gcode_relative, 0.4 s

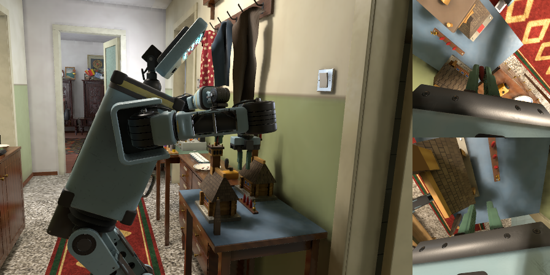R 461 -54 211, -1 0 -100, 100 0 -1, 24. L 422 156 283, 0 0 -100, -50 86 0, 11. Base. Camera -41 -1168 517, 29 94 -16, 96 -29 3

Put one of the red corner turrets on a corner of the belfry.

T1 G91 G1 X50.5 Y40.3 Z-76.9
T2 G91 G1 X-22.1 Y-69.8 Z37.3 A0.0 B0.0 C0.0 S0.0
